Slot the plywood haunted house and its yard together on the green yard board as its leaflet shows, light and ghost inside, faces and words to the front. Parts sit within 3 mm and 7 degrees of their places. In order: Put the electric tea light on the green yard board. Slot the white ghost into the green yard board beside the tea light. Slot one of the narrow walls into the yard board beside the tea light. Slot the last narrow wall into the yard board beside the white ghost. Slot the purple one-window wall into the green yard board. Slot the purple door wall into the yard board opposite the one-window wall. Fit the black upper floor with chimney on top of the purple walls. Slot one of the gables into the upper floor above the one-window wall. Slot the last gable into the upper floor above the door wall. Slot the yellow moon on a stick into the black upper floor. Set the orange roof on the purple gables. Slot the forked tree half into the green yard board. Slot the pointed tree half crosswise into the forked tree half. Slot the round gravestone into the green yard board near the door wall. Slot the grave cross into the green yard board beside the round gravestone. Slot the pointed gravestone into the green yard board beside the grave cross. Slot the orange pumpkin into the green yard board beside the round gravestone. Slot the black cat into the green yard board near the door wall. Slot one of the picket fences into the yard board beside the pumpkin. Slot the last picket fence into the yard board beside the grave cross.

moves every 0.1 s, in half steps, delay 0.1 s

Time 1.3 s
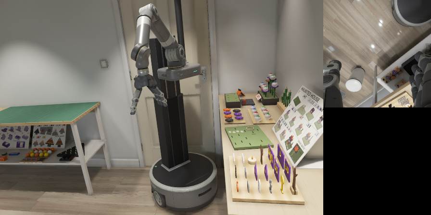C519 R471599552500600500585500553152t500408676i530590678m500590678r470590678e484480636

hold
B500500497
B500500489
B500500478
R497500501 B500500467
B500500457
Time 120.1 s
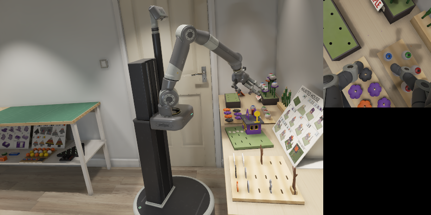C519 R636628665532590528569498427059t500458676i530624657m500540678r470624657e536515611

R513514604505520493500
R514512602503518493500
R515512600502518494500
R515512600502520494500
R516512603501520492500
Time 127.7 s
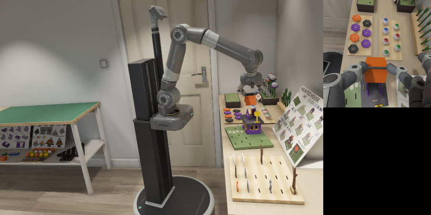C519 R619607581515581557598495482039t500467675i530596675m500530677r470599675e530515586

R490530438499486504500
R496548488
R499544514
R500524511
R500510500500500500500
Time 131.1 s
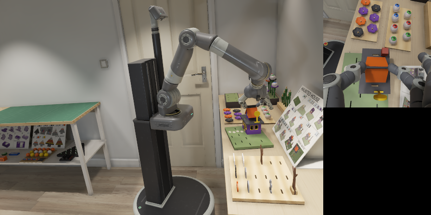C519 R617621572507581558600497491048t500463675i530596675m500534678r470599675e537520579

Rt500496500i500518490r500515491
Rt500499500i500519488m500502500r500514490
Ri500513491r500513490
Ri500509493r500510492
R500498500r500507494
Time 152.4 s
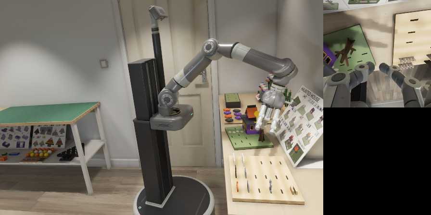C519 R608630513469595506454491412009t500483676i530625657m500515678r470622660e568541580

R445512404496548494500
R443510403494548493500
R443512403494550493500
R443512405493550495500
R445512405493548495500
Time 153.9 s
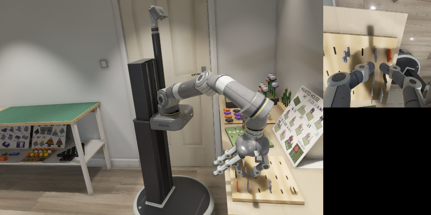C519 R566644442495599514402492520009t500483676i530625657m500515678r470623659e549573529

hold
R502498501500500500500
hold
hold
R501512503
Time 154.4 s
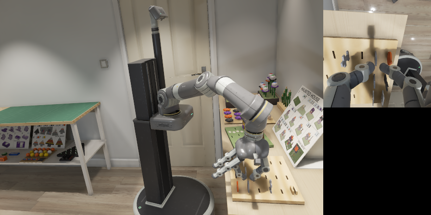C519 R566645442495599514403492521009t500483676i530625657m500515678r470623659e549573529

R502522505
R502526505
R501522503
R499514502
hold
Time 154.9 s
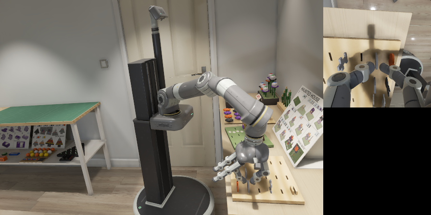C519 R566650443495599514403492521009t500483676i530625657m500515678r470623659e550574530

R500500500
hold
Rt500504500m500496500r500502498
R500504500t500505500m500495500
R499506502t500505500
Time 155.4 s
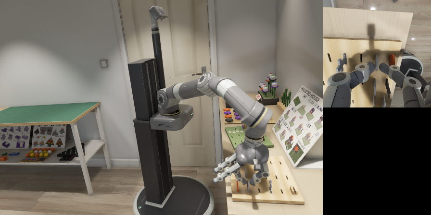C519 R566651443495599514403492521006t500484676i530625657m500514678r470622659e550574530

Rt500505500m500495500
Rt500502499m500497499
R500490500t500506497i500497502m500489495r500500499
R500480500t500510495i500493506m500482491r500497503
R500472500t500512494i500493506m500480490r500493505
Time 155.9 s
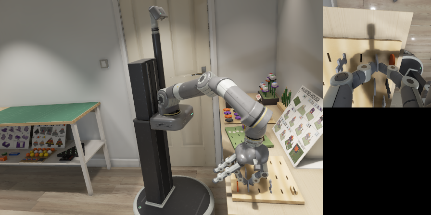C519 R566650443495599514403492521000t500488676i530623659m500510678r470620661e551574530

R500466500t500513494i500492506r500493505
R501448498t500512495i500492506r500493505
R501432503i500492506r500492505
R508434529i500492505r500492505e516462530
R518446559500498500500i500492505r500492505e538436562
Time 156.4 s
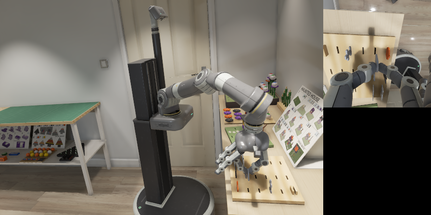C519 R567635445495599514403493521000t500488675i530610669m500510677r470607670e550567532

R528470582500496500500i500493504r500492504
R529494595502496501500i500492504r500494503
R532506600501496503500
R533504603501496503500i500494503r500495502
R533504607501494503500i500494503
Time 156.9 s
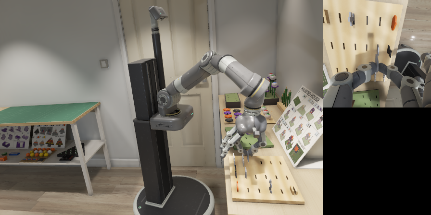C519 R575632470495599513402493518000t500488675i530599674m500510677r470599674e561548557

R533506607
R536506606502496501500
R534504606502494501500
R532504605
R534506606501496503500
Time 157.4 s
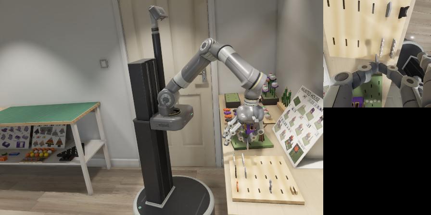C519 R584633496495599513401493514000t500488675i530595676m500510677r470596676e563538577

R533506603501494503500e497476578
R533504603
R533504603502496501500
R533504603502496501500
R532506605502496501500
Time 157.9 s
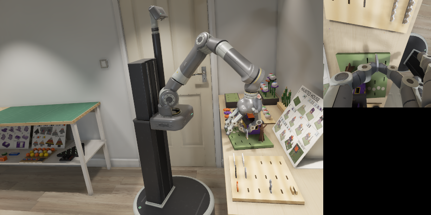C519 R594635528494599513401492510000t500488675i530595676m500510677r470596676e560529602

R533506603500494500500
R530516593
R524530580502498501500
R517548550502498501500
R505556519
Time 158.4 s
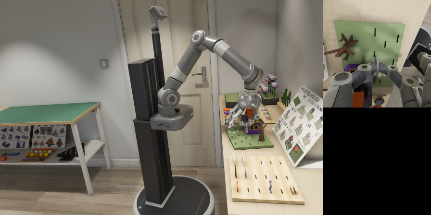C519 R601641550493599512400492506000t500488675i530595677m500510677r470596676e558528615

R500540504
R500518500
R498504499
R498502499
hold
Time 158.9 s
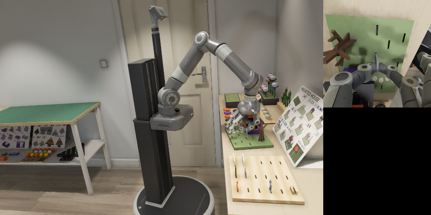C519 R601647551493599513400492506000t500488675i530595677m500510677r470596676e560530615

hold
R503502499501500503500
R504506500500498506500
R504506500500498504500
R500504500
R498504499
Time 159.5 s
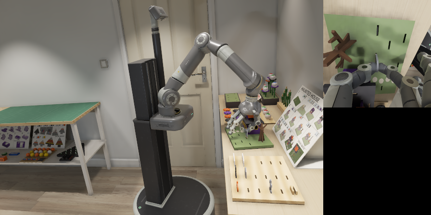C519 R602648551490599513401490505000t500488675i530595677m500510677r470596676e563531614

R500508500
R500512500
R500512500
R500510500
R500508500
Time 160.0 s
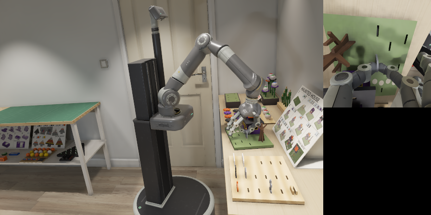C519 R602651551490599513401489505000t500488675i530595677m500510677r470596676e564532614

hold
hold
hold
Rt500506498m500490496
R500502500t500501500m500499500
Rt500498500m500501500
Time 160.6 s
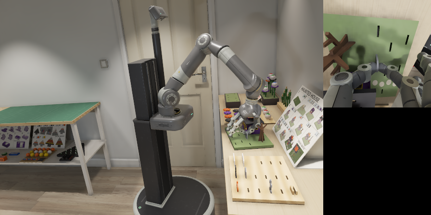C519 R602652551490599513401490505000t500488675i530595677m500510678r470596676e564533614

R500500500t500497500m500502500
Rt500496499m500503499
R498494499t500496500m500504500
R499474497i500504498m500503500r500504498
R500450494t500497500i500516491m500502500r500515492
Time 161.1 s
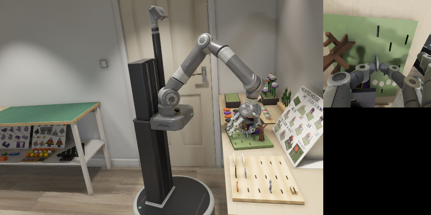C519 R602651551490599513401489505007t500484675i530595676m500515678r470596676e564533614

R501424492t500498500i500519489m500502500r500520488
R501414486i500519488r500519488
R495436453497502501500i500515489r500514490
R490470417495504502500i500511491r500510493
R487494396494504500500i500507494r500506495
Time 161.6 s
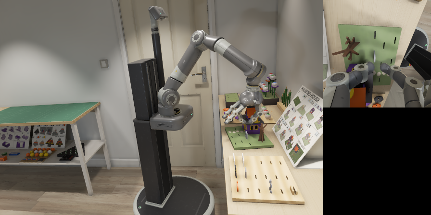C519 R601632540490599511401490507012t500482675i530620660m500517678r470621660e558528610

R486502394494504500500i500504497r500504497
R483504395494504500500
R486506394492504499500
R486506394492506499500
R486506394492506499500
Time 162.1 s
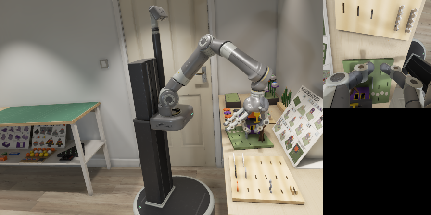C519 R596633511490599506401490512012t500482675i530625657m500517678r470625657e566536594

R486508394492504499500
R486506394492504499500
R486504394490504498500
R486506394490504498500
R486506394492504499500
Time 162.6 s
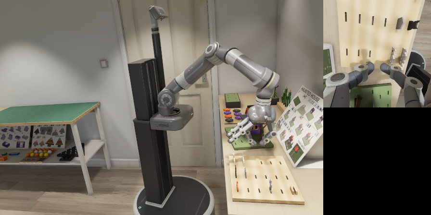C519 R592635481490600499402491517012t500482675i530624657m500517678r470625657e570547574

R486506394492504499500
R486506394490504498500
R488506394490504498500
R488506394490504498500
R488510399492504499500
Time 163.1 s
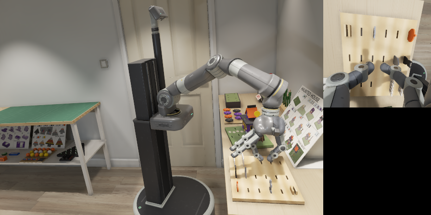C519 R588637452489599493403491521012t500482675i530624657m500517678r470625657e566562551

R491526424494502500500
R494540450
R500528478496500499500
R502508494
R502498501
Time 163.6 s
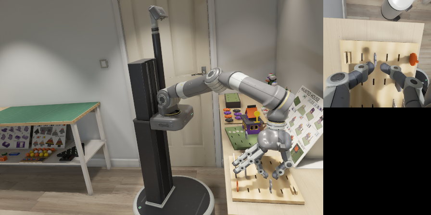C519 R586643440489599491403491523012t500482675i530624657m500517678r470625657e562572540

hold
R501502498
R501510498498502499500
R499520497
R499526497
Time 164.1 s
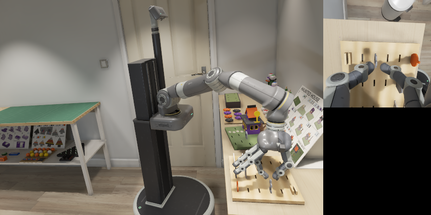C519 R586644439489599490403492523012t500482675i530624657m500517678r470625657e563572540

R499524497
R499514497
hold
hold
R500502500t500503500m500496500
R500506500t500504500
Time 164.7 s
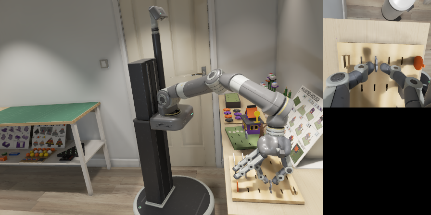C519 R586648439489599490403492523012t500482675i530624657m500517678r470625657e563574540

Rm500496500
Rt500504500m500495500
Rt500504500
Rm500495500
R500490500t500501500m500497499
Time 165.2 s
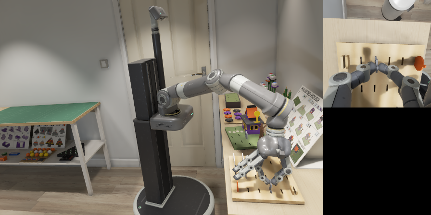C519 R586649439489599490403492523002t500486675i530624657m500511678r470625657e563574540

R500480500t500505498i500497502m500489495r500497502
R500472500t500510495i500493506m500482491r500493506
R500470504t500512494i500492506m500481490r500493506
R501468524501498498500t500513494i500492506m500481491r500492506
R504468551t500512495i500492506r500492506
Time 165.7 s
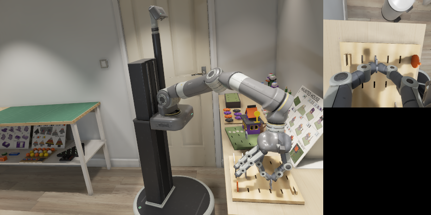C519 R586643440490599489403492523000t500488675i530617663m500509677r470618662e563569542

R506478578500496500500i500492505r500492506e536438583
R507492597i500492505r500492505
R505498607501496503500i500492505r500492505
R503498608501496503500i500492505r500493505
R505498609501496503500i500492505r500492504
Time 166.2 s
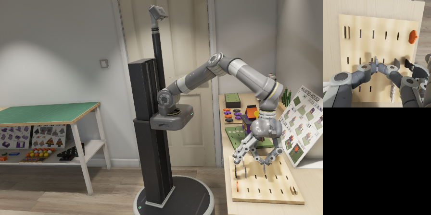C519 R587639464491599489402494520000t500488675i530606671m500509677r470606671e571551568

R507500610501496503500i500493504r500495503
R507498610501496503500r500500499
R508498612501494503500r500498501
R507498610
R507500610501496503500
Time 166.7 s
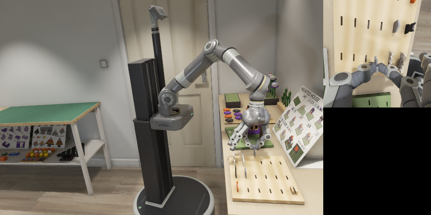C519 R589639494492599488401493515000t500488675i530598675m500509677r470601674e569538594

R507500608504494501500
R507498610
R505498607501496503500
R507500610501496503500
R507500608501496503500
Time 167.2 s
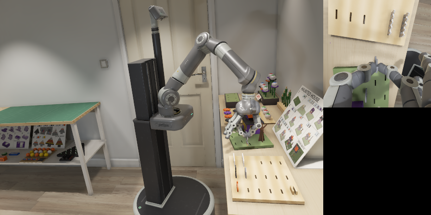C519 R591639521492599488401493511000t500488675i530598675m500509677r470598675e562530612

R505500603501496503500
R504518572502496501500
R501538535502498501500
R501534509
R502516501
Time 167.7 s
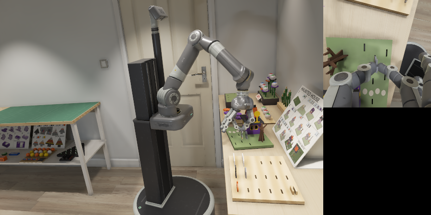C519 R592644543491599488401492508000t500488675i530598675m500509677r470598675e556528626

hold
R500502500
R500502500
hold
hold
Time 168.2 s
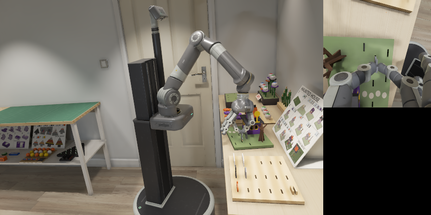C519 R592645543491599489401492508000t500488675i530598675m500509677r470598675e556528626

R501502498499500502500
R501504498499500504500
R503504499499500504500
R502504501
R500506500
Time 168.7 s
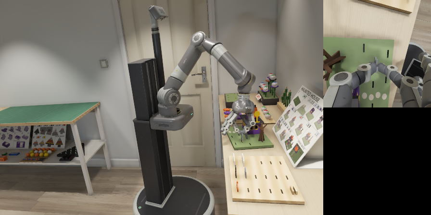C519 R593646543489599488401490508000t500488675i530598675m500509677r470598675e558530626

R498508499
R500510500
R500512500
R500512500
R500508500
